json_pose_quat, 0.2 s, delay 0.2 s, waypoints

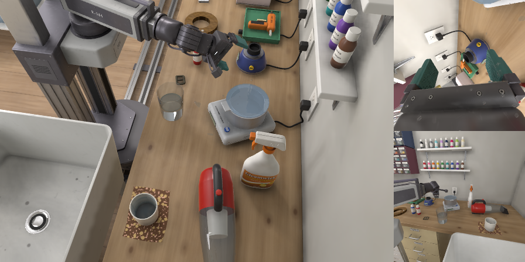R 573 -82 192, 76 33 -56, -51 -22 -83, 94. Camera 574 -878 944, -8 53 -84, 99 16 0
{"arm": {"position": [0.573, -0.082, 0.192], "rotation": [0.392, -0.737, 0.485, -0.260], "gripper": 0.094}}

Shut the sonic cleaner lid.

{"done": true}
